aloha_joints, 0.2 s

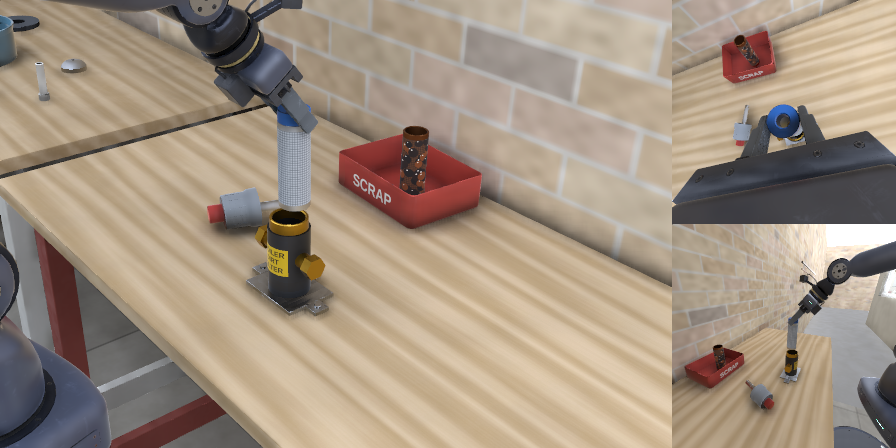R joints 16 1 106 1 34 1, 474 -116 1108, 60 -17 -78, -28 -96 -1, 41. Torso joints 490. Base. Camera -315 -719 1509, 72 49 -49, 57 -82 2
[0.278, 0.024, 1.845, 0.010, 0.598, 0.009, 0.37, 0.490, 0.000, 0.000, 0.000]

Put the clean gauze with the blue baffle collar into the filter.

[0.266, 0.012, 1.868, 0.009, 0.590, 0.014, 0.28, 0.490, 0.000, 0.000, 0.000]
